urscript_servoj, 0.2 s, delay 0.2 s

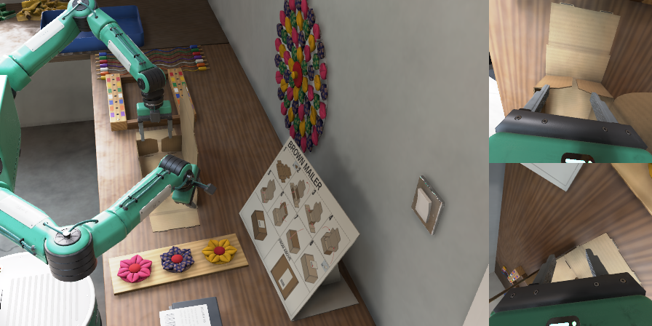R joints 94 53 -94 101 97 -55 75, 656 -203 876, 31 46 -83, -39 -74 -55, 60. L joints 120 29 -122 101 115 -68 150, 576 122 884, 0 -5 -100, 100 -1 0, 82. Torso joints 482. Base. Camera 477 -1476 1963, 20 77 -60, 97 -23 3
servoj([1.6389, 0.9255, -1.6408, 1.7618, 1.6958, -0.9667, 1.3135]) # right
rq_move(116) # right
servoj([2.0890, 0.5096, -2.1324, 1.7691, 2.0017, -1.1804, 2.6096]) # left
rq_move(64) # left
set_torso([0.482])
set_base([0.000, 0.000, 0.0000])

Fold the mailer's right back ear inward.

servoj([1.6235, 0.9094, -1.6954, 1.8439, 1.5692, -0.9014, 1.4465]) # right
servoj([2.0767, 0.5057, -2.1400, 1.7707, 1.9912, -1.1662, 2.6141]) # left
rq_move(62) # left
set_torso([0.480])
set_base([0.000, 0.000, -0.0005])
